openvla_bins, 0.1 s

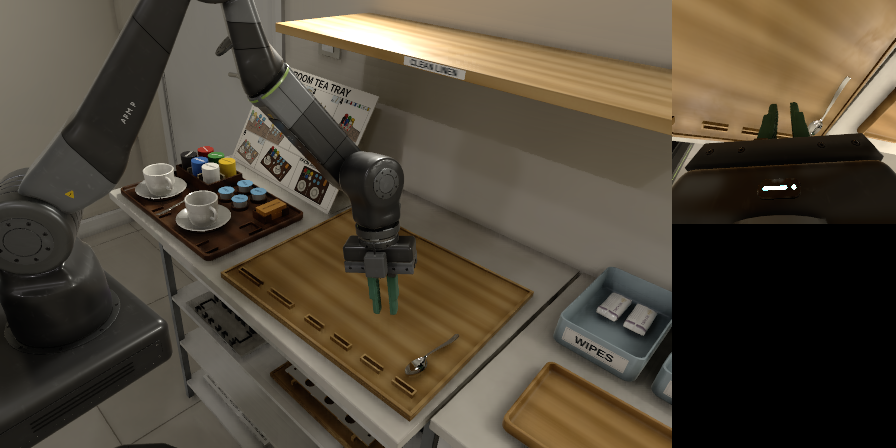R 83 137 824, 12 92 37, 95 0 -31, 17. Base. Camera 1459, 4 -85 -52

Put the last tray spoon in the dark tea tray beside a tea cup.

138 134 121 130 142 132 40 128 128 128
